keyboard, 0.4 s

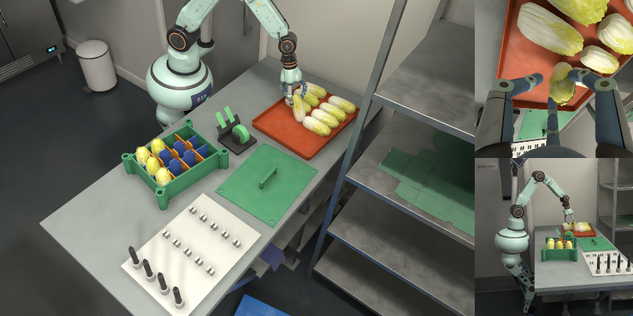R 252 1043 1301, 18 96 -19, 67 -26 -69, 48, tips 0 -28 145, 31 15 147, -29 14 146. Base. Camera 1152, 0 74 67, 100 -1 0

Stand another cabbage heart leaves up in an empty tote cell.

> d8 r8 s9 i6 j6 x19 thumb 0 4 -1 index -6 -3 -2 middle 5 -3 -2
